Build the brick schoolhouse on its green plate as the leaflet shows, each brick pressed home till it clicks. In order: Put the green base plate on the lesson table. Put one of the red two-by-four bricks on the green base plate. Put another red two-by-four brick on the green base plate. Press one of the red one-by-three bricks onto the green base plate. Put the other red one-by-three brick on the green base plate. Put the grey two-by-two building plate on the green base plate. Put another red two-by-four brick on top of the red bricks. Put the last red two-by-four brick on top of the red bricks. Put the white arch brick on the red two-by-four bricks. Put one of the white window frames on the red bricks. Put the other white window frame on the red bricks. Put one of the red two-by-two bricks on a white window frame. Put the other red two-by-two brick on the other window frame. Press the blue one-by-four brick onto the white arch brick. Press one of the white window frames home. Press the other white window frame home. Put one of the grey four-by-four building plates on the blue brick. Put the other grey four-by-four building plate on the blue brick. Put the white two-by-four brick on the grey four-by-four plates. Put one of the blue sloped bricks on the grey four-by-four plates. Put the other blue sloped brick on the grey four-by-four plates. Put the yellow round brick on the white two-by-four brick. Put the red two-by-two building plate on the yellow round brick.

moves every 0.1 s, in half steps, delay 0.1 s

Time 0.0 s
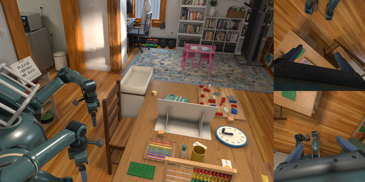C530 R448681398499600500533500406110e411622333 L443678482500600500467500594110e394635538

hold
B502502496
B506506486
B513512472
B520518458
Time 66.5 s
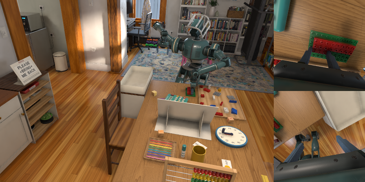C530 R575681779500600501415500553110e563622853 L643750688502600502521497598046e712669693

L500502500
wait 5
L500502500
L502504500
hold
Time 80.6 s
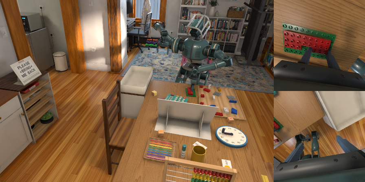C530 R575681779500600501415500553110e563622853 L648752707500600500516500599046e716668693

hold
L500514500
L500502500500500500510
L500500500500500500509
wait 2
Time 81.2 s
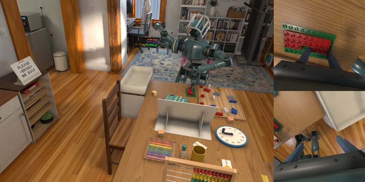C530 R575681779500600501415500553110e563622853 L648752707500600500516500599056e716668693

L500496500
L500480500
L502460500500498500500
L516450502500490498500
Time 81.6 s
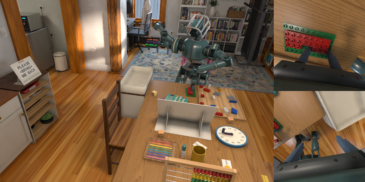C530 R575681779500600501415500553110e563622853 L648750707500600500516500599055e717667693

L534450503500482500482
L552462503500474500500
L564480504500466500500
L568490505500464498500
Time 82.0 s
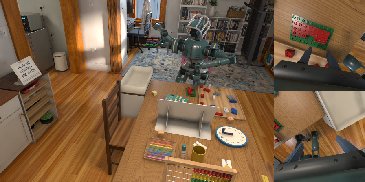C530 R575681779500600501415500553110e563622853 L655740708500600500503500600044e725663694

L568494505500464498500
L568496505500464500500e570498521
L568500505500464500500
L568500505500464500500
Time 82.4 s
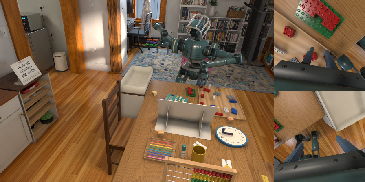C530 R575681779500600501415500553110e563622853 L670738709500600500476500597037e741662698

L568502505500464498500
L568500503500464498500
L566500503500464500500
L568500503500464500500
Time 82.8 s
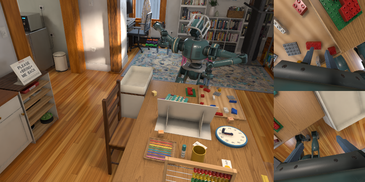C530 R575681779501600501415500553110e563622853 L685738710500600500450500587037e757665706

L568500501500464500500
L569500499500462498500
L569500499500464498500
L569500499500464500500
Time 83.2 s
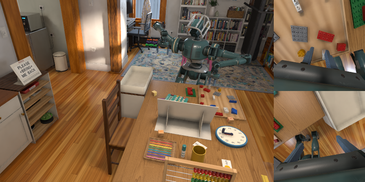C530 R575681779501600501415500553110e563622853 L699738710500600500428500569037e773671719

L567500499500464500500
L569500499500464498500
L568500501500464498500
L568500505500464498500e531530583
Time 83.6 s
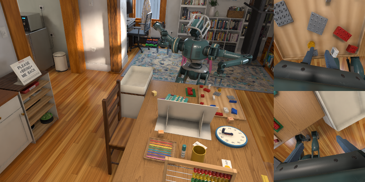C530 R575681779501600501415500553110e563622853 L715738710500600500412500547037e785677737

L568500507500464500500e525534588
L567500511500464500500e519528587
L567500513500464498500e513522582
L567500513500464498500
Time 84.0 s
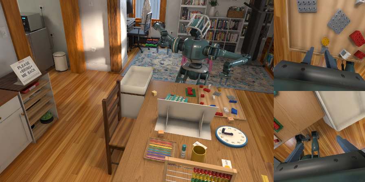C530 R575681779500600501415500553110e563622853 L729738712499600500402499521037e791683756

L565500515500464500500
L560500516500466500500
L555500513500470498500
L545500508500476498500e496510544
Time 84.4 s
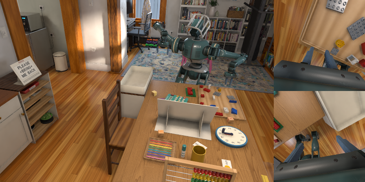C530 R575681779500600501415500553110e563622853 L743738715499600500400499495037e792686773

L533500506500482500500
L518500504500490500500
hold
hold
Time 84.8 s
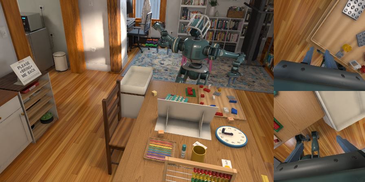C530 R575681779500600501415500553110e563622853 L751738717500600500402500481037e791688781

hold
B498499496
B492497484
B484494467
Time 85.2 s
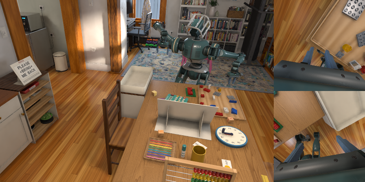C530 R575681780500600501416500554110e563622854 L750739716500600500402500481037e791687780

B476491451
B470489441
B467489436
L500500500 B467489435
